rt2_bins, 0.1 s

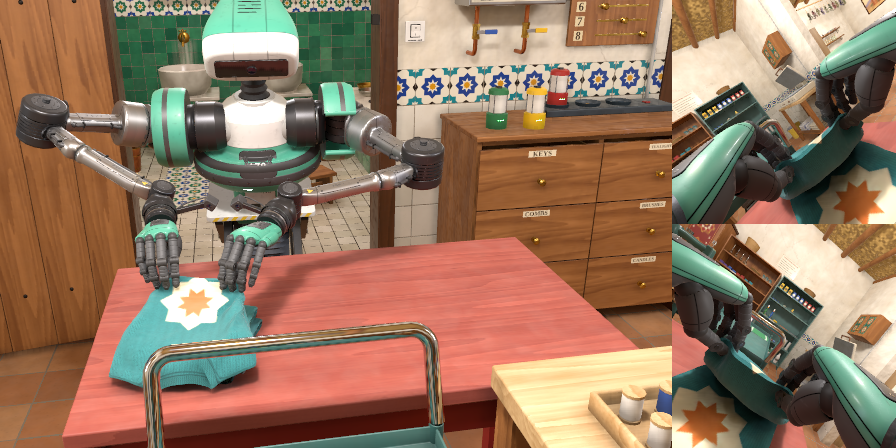R 592 -163 114, 59 9 -80, 80 5 59, 0, tips 16 46 121, 21 61 126, 4 61 126, -13 54 122, -27 56 109. L 616 -56 113, 48 -33 -81, -71 39 -58, 0, tips 18 -46 121, 22 -60 126, 4 -58 125, -12 -53 122, -28 -54 110. Base. Camera 1705 15 644, -93 10 -36, 12 99 -1

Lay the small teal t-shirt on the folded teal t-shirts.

0 125 128 125 128 128 128 255 128 128 128 128 128 128 128 128 128 128 128 128 128 128 128 124 129 125 128 128 128 255 128 128 128 128 128 128 128 128 128 128 128 128 128 128 128 128 128 128
